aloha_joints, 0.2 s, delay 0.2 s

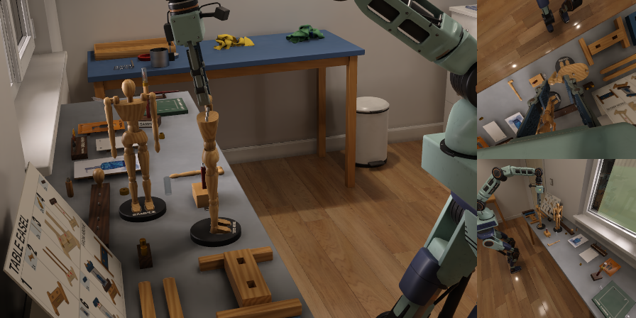R joints 10 47 -32 51 20 95 158, 561 -248 333, -14 3 -99, 22 98 0, 37. Torso joints 376. Base. Camera 758 1118 723, -18 -91 -37, -98 21 -5
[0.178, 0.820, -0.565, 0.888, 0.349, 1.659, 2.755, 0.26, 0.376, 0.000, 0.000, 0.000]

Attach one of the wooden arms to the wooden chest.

[0.164, 0.811, -0.566, 0.927, 0.344, 1.622, 2.746, 0.19, 0.376, 0.000, 0.000, 0.000]
